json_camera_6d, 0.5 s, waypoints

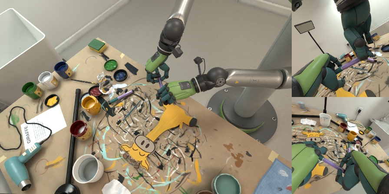R 60 -67 756, 30 65 70, -94 32 11, 1, tips 18 35 107, 19 57 107, 6 45 63, -10 41 108, -22 42 51. L 67 8 716, -51 52 68, 83 10 55, 18, tips 9 -21 123, 21 -63 124, 7 -45 63, -12 -58 122, -21 -42 51. Camera 1492, -15 -49 -86
{"right": {"position": [0.060, -0.067, 0.756], "rotation": [0.148, 0.693, -0.706, -0.942, 0.316, 0.113], "gripper": 0.001, "thumb": [0.018, 0.035, 0.107], "index": [0.019, 0.057, 0.107], "middle": [0.006, 0.045, 0.063], "ring": [-0.010, 0.041, 0.108], "little": [-0.022, 0.042, 0.051]}, "left": {"position": [0.067, 0.008, 0.716], "rotation": [-0.221, -0.845, 0.486, 0.828, 0.100, 0.551], "gripper": 0.018, "thumb": [0.009, -0.021, 0.123], "index": [0.021, -0.063, 0.124], "middle": [0.007, -0.045, 0.063], "ring": [-0.012, -0.058, 0.122], "little": [-0.021, -0.042, 0.051]}}

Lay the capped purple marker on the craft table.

{"right": {"position": [0.060, -0.067, 0.756], "rotation": [0.148, 0.692, -0.707, -0.942, 0.317, 0.113], "gripper": 0.000, "thumb": [0.018, 0.040, 0.105], "index": [0.020, 0.052, 0.104], "middle": [0.007, 0.045, 0.063], "ring": [-0.010, 0.041, 0.109], "little": [-0.022, 0.042, 0.050]}, "left": {"position": [0.069, 0.021, 0.704], "rotation": [-0.201, -0.826, 0.526, 0.838, 0.133, 0.529], "gripper": 0.019, "thumb": [0.009, -0.021, 0.123], "index": [0.021, -0.065, 0.125], "middle": [0.007, -0.045, 0.063], "ring": [-0.012, -0.057, 0.121], "little": [-0.021, -0.041, 0.051]}}
